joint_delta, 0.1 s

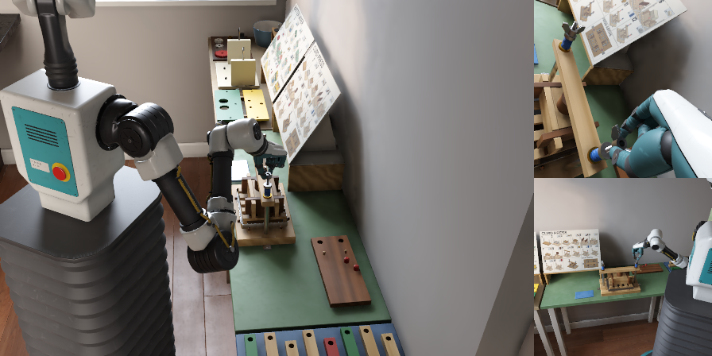R joints -4 28 137 10 -93 31, 386 -321 251, 6 -3 -100, 96 -26 7, 3, tips 15 35 124, 16 61 125, 6 45 63, -10 43 56, -22 42 50. Torso joints 440. Base. Camera -898 -841 1195, 76 31 -57, 40 -92 3

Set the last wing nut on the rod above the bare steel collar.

R494496494495511497497t501511496i502487496m500500500r500500500l500500500 B500500500
